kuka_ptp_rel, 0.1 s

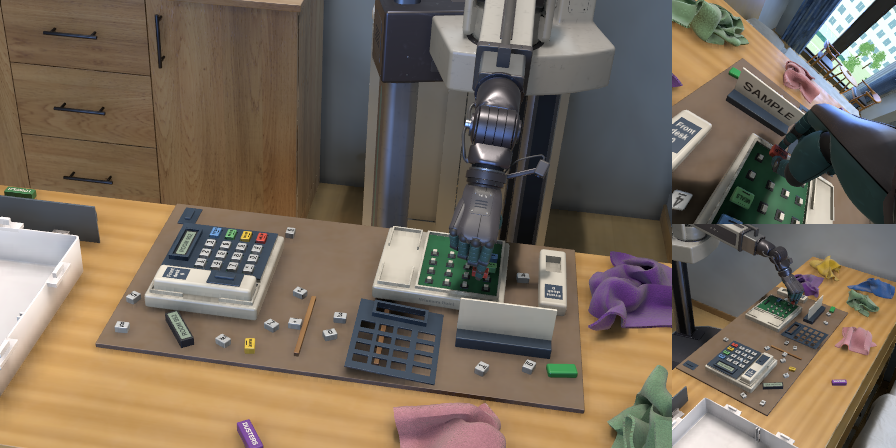R joints 17 81 52 -4 -49 6, 647 -178 85, -7 2 -100, 93 -37 -7, 0, tips 15 36 121, 16 62 122, 7 32 71, -8 28 65, -17 31 57. Torso joints 711. Base. Camera 1940 -592 1025, -83 11 -54, 11 99 3

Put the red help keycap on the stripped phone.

PTP_REL {A1 -0.24, A2 -0.54, A3 -0.8, A4 0.42, A5 0.61, A6 -0.68}
GRIP(0.1)
